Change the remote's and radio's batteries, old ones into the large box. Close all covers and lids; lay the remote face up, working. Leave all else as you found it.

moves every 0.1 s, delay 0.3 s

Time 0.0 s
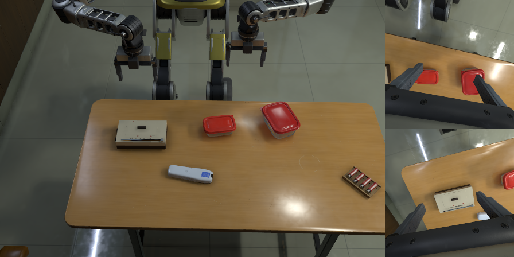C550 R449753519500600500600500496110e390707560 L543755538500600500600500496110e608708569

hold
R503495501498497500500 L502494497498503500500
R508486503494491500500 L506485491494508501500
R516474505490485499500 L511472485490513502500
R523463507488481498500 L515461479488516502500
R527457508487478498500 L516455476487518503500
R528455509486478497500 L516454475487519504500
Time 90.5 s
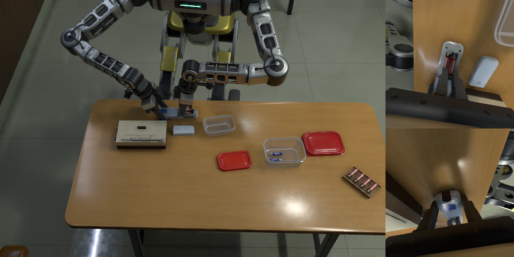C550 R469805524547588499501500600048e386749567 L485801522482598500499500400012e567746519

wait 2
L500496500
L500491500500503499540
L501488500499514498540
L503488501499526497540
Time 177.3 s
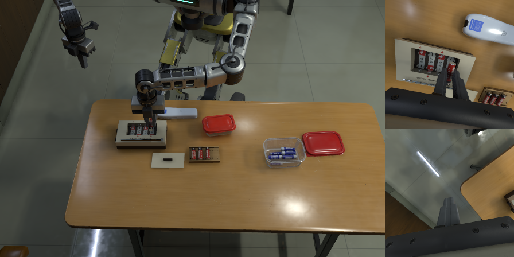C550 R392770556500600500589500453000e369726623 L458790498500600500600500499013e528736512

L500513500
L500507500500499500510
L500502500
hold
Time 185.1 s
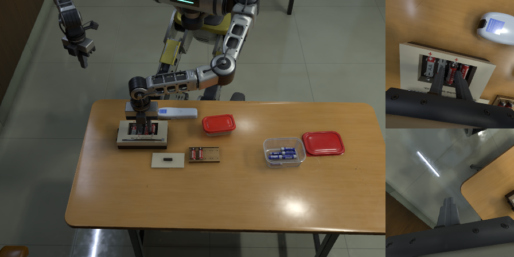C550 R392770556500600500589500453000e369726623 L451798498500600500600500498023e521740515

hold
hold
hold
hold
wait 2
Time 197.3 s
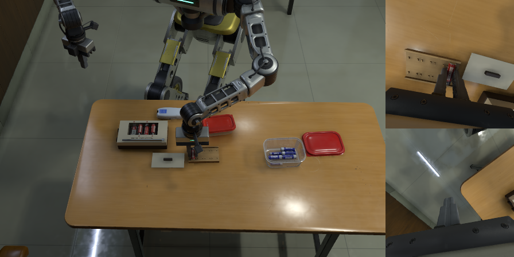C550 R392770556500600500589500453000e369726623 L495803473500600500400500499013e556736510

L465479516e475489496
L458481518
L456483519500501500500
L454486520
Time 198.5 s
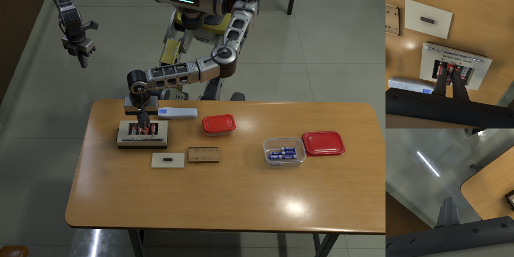C550 R392770556500600500589500453000e369726623 L451786493501600500400501500013e519729514

hold
hold
L500500500
L500501500
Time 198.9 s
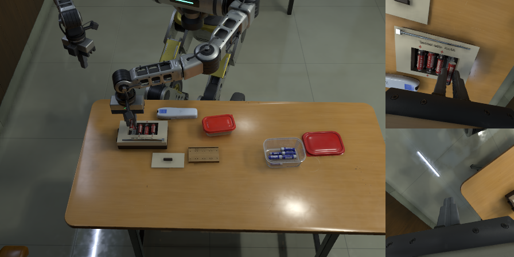C550 R392770556500600500589500453000e369726623 L440790498501600500400501501013e508731520

L500505500
L501511499500500501500
L502515499
L502516499
L501512500
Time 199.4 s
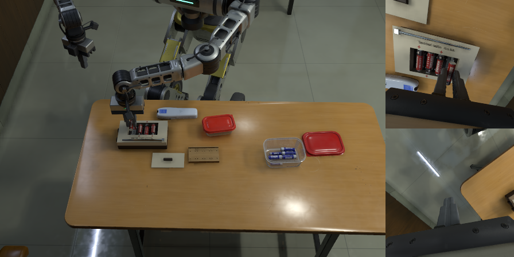C550 R392770556500600500589500453000e369726623 L440791498501600500400501501013e508731520

L500507500499500500510
hold
hold
hold
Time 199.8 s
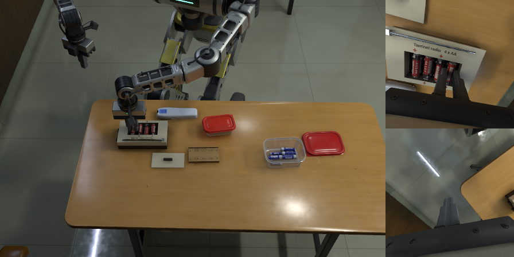C550 R392770556500600500589500453000e369726623 L441797498500600501400500501013e509735520

hold
L500501500500500500496
hold
hold
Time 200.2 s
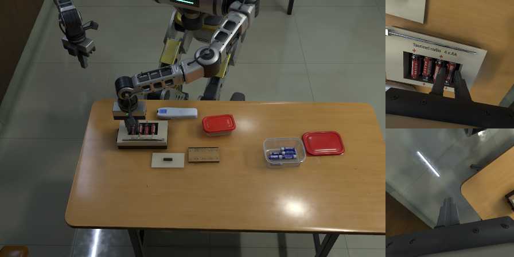C550 R392770556500600500589500453000e369726623 L441798498500600500400500501019e509735520

hold
L500494500
L500489500500500500485
L499491500
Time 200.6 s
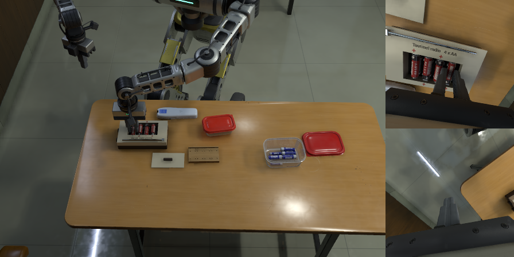C550 R392771556500600500589500453000e369726623 L441798498500600500400500501015e509735520

hold
L500503500
L500507500
L500510501
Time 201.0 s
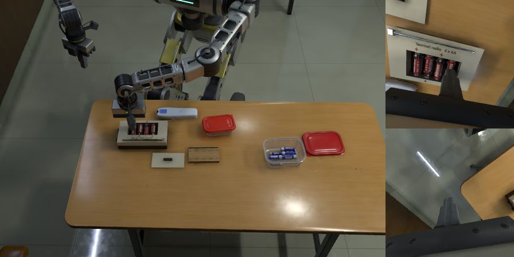C550 R392770556500600500589500453000e369726623 L440795498500600500400500501000e509734520

L500509501
L500508500
L500507500
L501501500
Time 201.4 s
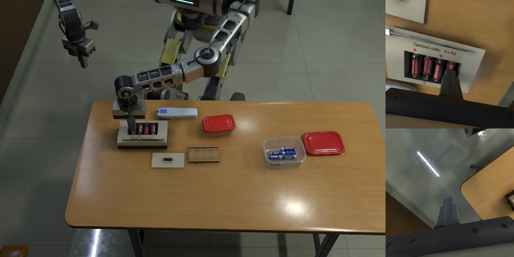C550 R392770556500600500589500453000e369726623 L440797498500600499400500501000e509735520

L502496500
L512494500
L520497500e525497487
L516503499e518498491
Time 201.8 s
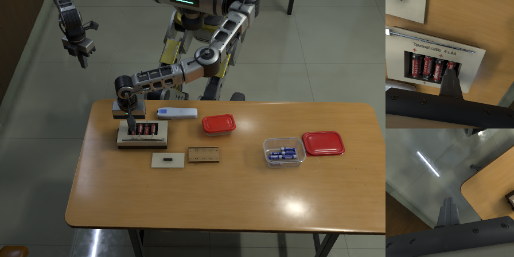C550 R392771556500600500589500453000e369726623 L441796498500600500400500501000e509735520

L505506500
L500508500
L500508500
hold
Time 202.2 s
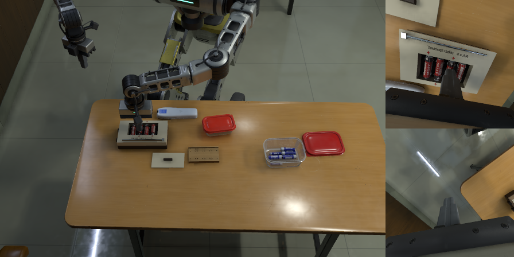C550 R392770556500600500589500453000e369726623 L446797498500600500400500501000e516734516

L500507500
L501501500
L502496500
L512494500
L520497500
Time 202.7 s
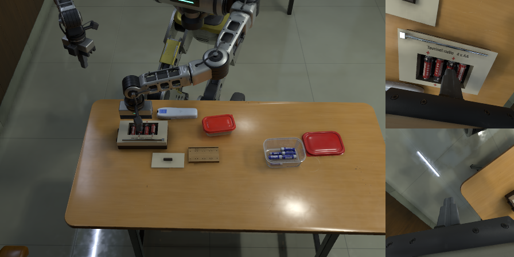C550 R392770556500600500589500453000e369726623 L446797498500600500400500501000e516734516

L515503499
L505506500
L501508500
L500508499
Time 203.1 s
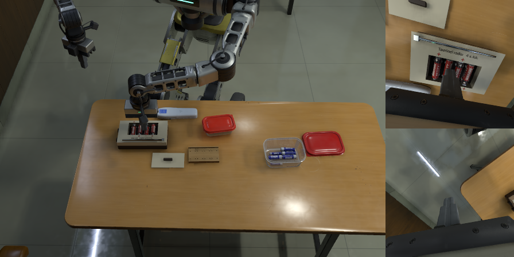C550 R392770556500600500589500453000e369726623 L452796498500600499400500501000e521734514

hold
hold
L501501500500500500500
L503496500
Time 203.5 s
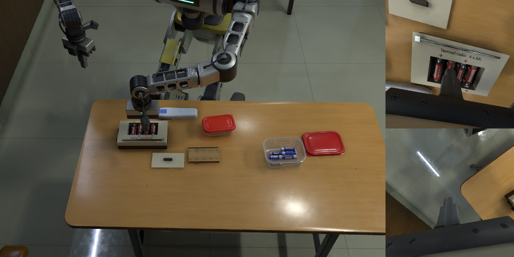C550 R392770556500600500589500453000e369726623 L452797498500600500400500501000e522735514

L512495499
L519497499
L515502500
L505506500
L500508500
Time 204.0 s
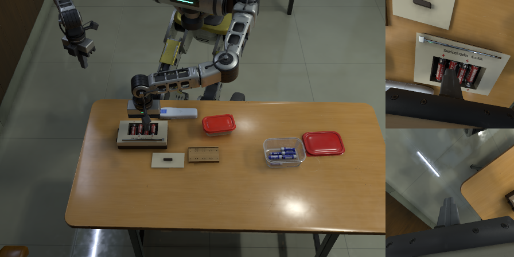C550 R392770556500600500589500453000e369726623 L456796498500600500400500501000e528735512

L500508500
hold
hold
L500502500
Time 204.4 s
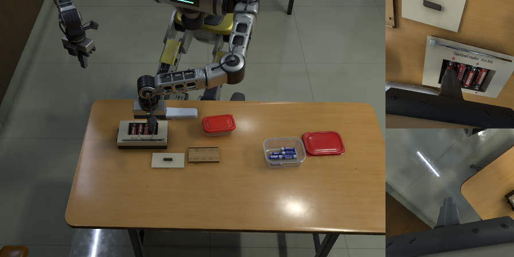C550 R392770556500600500589500453000e369726623 L458797498500600500400500501000e529735512

L500496500
L500495500
L500496500
hold
hold
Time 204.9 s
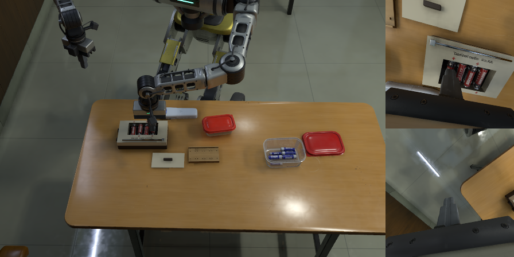C550 R392771556500600500589500453000e369726623 L458796498500600500400500501000e529735512

L501494498500498500500
L502489495500493500530e502491498
L506485487500481500500
L510483479500468500500
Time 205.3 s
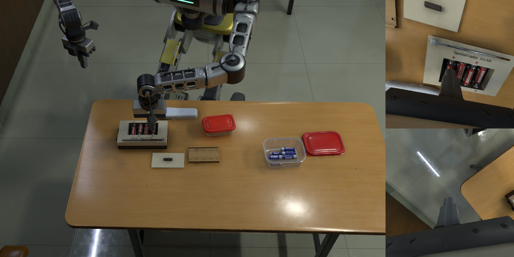C550 R392770556500600500589500453000e369726623 L459795498500600500400500501000e529735512

L513485473500459500500
L515490470500455500500
L517497468500453500500
L516503467500453500500e502497499
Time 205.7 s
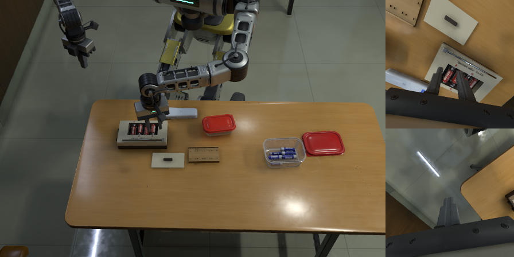C550 R392770556500600500589500453000e369726623 L462788491500600500406500466030e531731511

L515510469500454500500
L513514472500456500500
L510517480500464499500
L506514488499475499500
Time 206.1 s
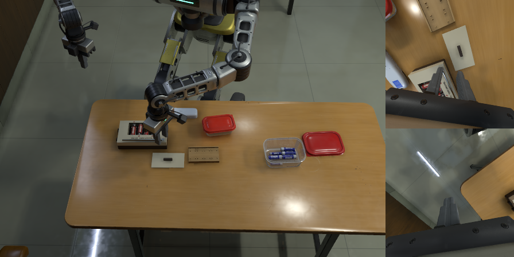C550 R392770556500600500589500453000e369726623 L469788477500600500451500413030e533730510

L503508494499487500500
hold
L500500500
hold
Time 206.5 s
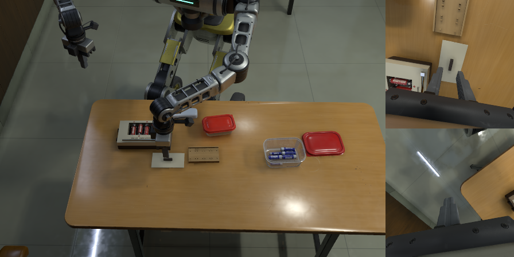C550 R392770556500600500589500453000e369726623 L473794469501600500497500400030e531733511

L500501500
L500505500
L500510500
L501515500
L501519501500501500500
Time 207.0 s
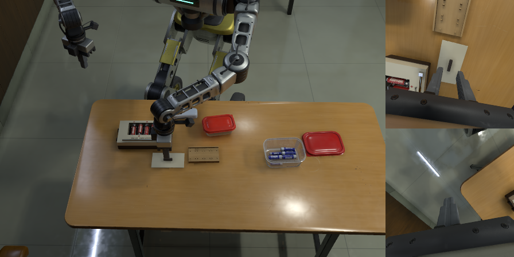C550 R392770556500600500589500453000e369726623 L473795469500600500498500400030e531734511

L500518500
L500513500
L500508500
L500505500
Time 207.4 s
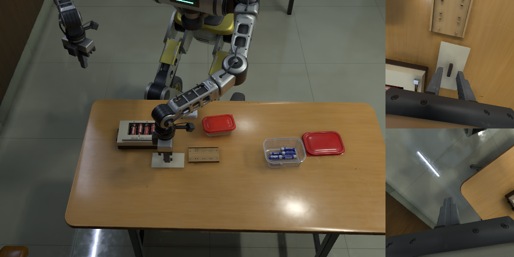C550 R392770556500600500589500453000e369726623 L473802469500600500497500400030e531737512

hold
hold
L500500500500500500470
hold
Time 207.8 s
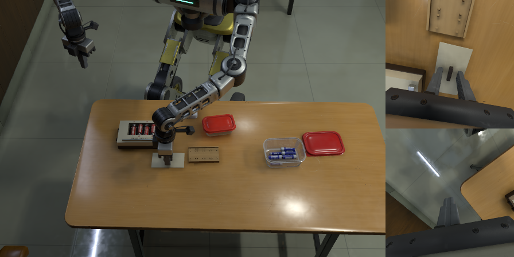C550 R392770556500600500589500453000e369726623 L473805469500600500497500400030e530739512

hold
hold
hold
hold
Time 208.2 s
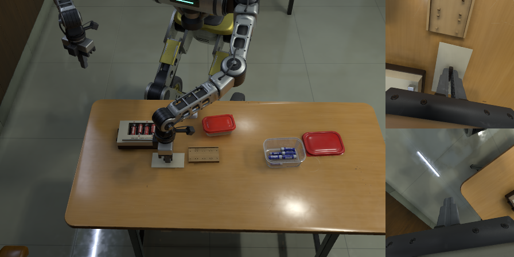C550 R392770556500600500589500453000e369726623 L473805469500600500497500400007e530739512

L500493500
L499484501
L497470502
L493459505e502478496
L485457512
L476464520501499500500
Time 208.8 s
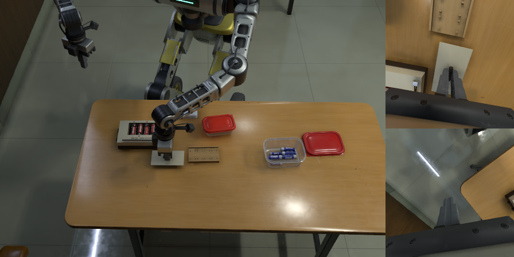C550 R392770556500600500589500453000e369726623 L473800469500600500497500400007e531737512

L467483527
L463501529
L468512525
L478514517500499500500
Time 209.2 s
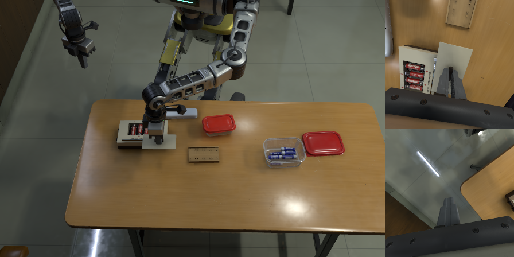C550 R392770556500600500589500453000e369726623 L465784476500600500498500400007e529729511

L490510509
hold
hold
L500500499
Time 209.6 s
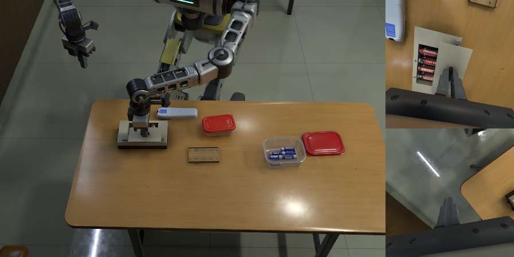C550 R392771556500600500589500453000e369726623 L453788486500600500499500400007e518732515

hold
hold
L499500506
L497500513
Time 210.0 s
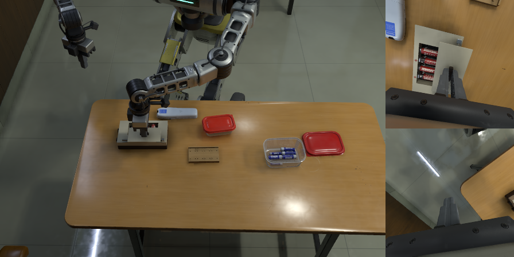C550 R392770556500600500589500453000e369726623 L453788485500600500499500400007e518732515

L495501520499500500500e503498498
L494503525
L495507523
L497512516
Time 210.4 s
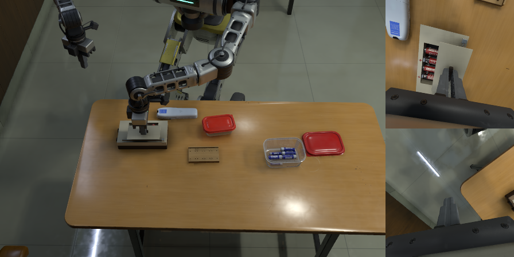C550 R392771556500600500589500453000e369726623 L451789490500600500499500400007e520732514

L498513509
L499511503
L500509500
L500508500
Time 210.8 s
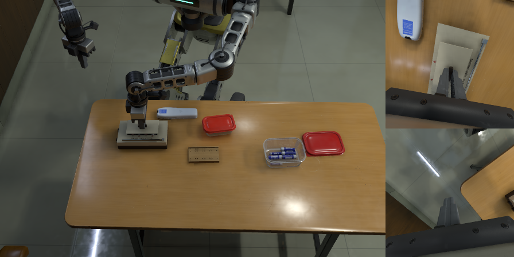C550 R392770556500600500588500453000e369726623 L450793498500600500499500400007e520734514

L500507500
L500509500
hold
L500509500
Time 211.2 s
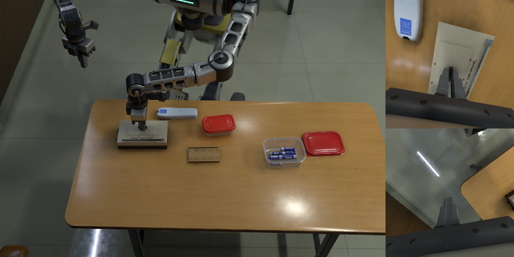C550 R392770556500600500589500453000e369726623 L450795498500600499499499400007e520735515

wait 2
L500507500
L500505500500500500515
L500503500
L500502500
L500499501
L500496501
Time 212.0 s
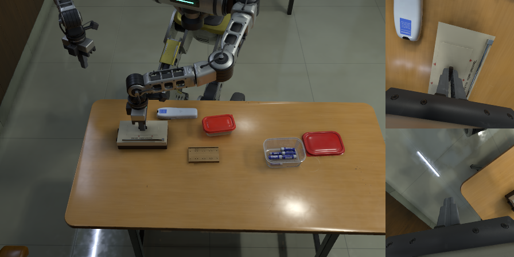C550 R392771556500600500589500453000e369726623 L450795498500600499499499400009e520735515

L504488498500500501500
L510481495500500503540
L523483490500500508540
L535489485500500513540
